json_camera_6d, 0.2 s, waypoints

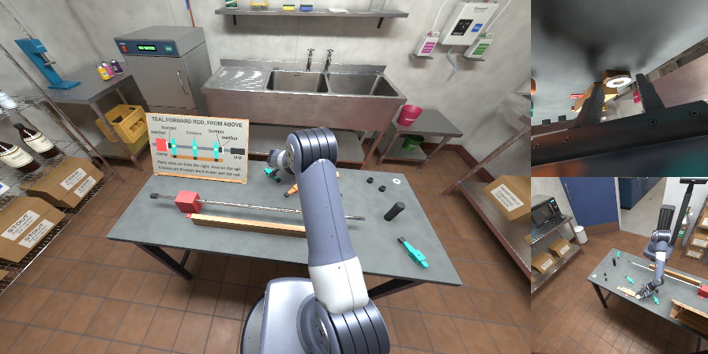R 170 -42 911, 56 15 81, -61 -59 53, 47. Base. Head 8 48. Camera 1525, 0 -67 -74
{"arm": {"position": [0.170, -0.042, 0.911], "rotation": [-0.558, 0.794, 0.242, -0.612, -0.590, 0.527], "gripper": 0.047}, "base": [0.000, 0.000, 0.000], "head": [0.140, 0.838]}

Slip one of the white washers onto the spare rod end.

{"arm": {"position": [0.170, -0.041, 0.912], "rotation": [-0.557, 0.794, 0.242, -0.612, -0.590, 0.527], "gripper": 0.008}, "base": [0.000, 0.000, 0.000], "head": [0.139, 0.838]}
